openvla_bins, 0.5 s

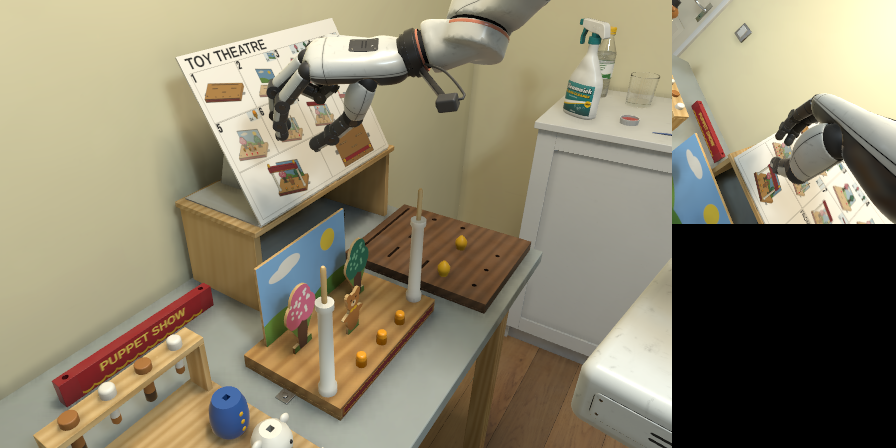R -52 -141 811, -46 58 67, -88 -38 -28, 34, tips 21 39 176, 34 94 178, 9 94 178, -14 57 94, -30 56 85. Base. Camera 610, -2 -86 -50

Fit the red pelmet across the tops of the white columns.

87 78 144 158 161 180 63 128 128 128 128 128 128 128 128 128 128 128 128 128 128 128 128 128 128
